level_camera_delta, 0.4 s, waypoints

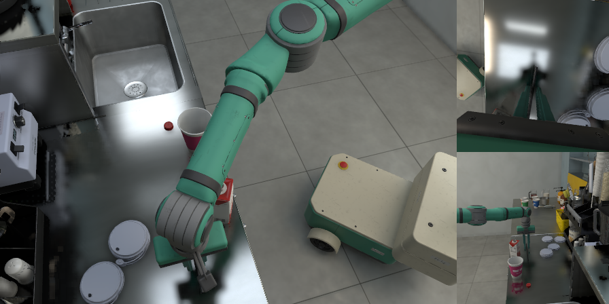R -71 775 246, -2 100 7, -96 0 -27, 16. Camera 788, 0 82 57, 100 0 0

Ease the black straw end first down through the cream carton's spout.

R500499500500500500495
